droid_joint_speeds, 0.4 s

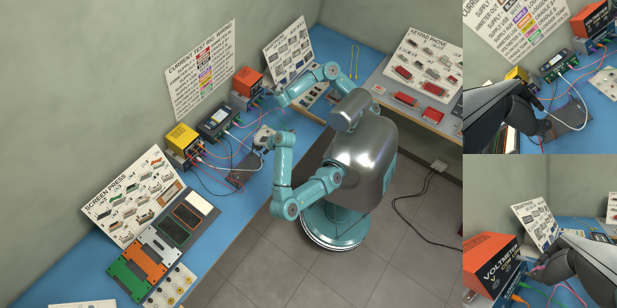R joints 145 -1 -111 80 -98 109 -2, 651 -73 174, 69 -6 -72, -9 -100 0, 0, tips 13 35 125, 16 57 126, 7 44 66. L joints 154 73 -86 123 -83 98 -125, 469 309 224, 0 -3 -100, -100 -6 0, 11, tips 15 -28 125, 15 -66 125, 6 -43 74. Torso joints 92. Base. Camera 122 1046 1474, 31 -44 -85, -82 -57 -1

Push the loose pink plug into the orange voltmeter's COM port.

[0.04, 0.02, 0.02, -0.03, -0.01, -0.02, -0.10, 1.00, 0.000, 0.000, 0.000, 0.000, 0.000, 0.000, 0.000, 0.000, 0.000, -0.04, 0.00, 0.00, -0.03, 0.01, -0.07, 0.02, 0.88, 0.000, 0.000, 0.000, 0.000, 0.000, 0.000, 0.000, 0.000, 0.000, 0.000, 0.000, 0.000, 0.000]
